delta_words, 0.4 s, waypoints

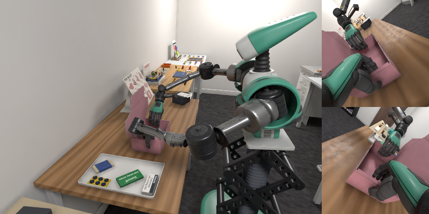R -9 598 1105, -4 99 -15, -23 -15 -96, 31, tips 15 24 124, 21 70 126, 4 70 125, -12 70 121, -27 73 109. L -50 606 898, 6 99 15, -27 16 -95, 31, tips 14 -23 124, 21 -70 125, 4 -70 125, -12 -71 121, -28 -73 109. Base. Camera 1437, 0 40 92, 100 -1 0

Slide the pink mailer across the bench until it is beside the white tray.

R near 2 tipaway 0 close 14t501508499i500500500m500500499r500500500l500501500 L away 2 tipaway 0 close 15t501493499i500500500m500500500r500500500l500500500 B504504500
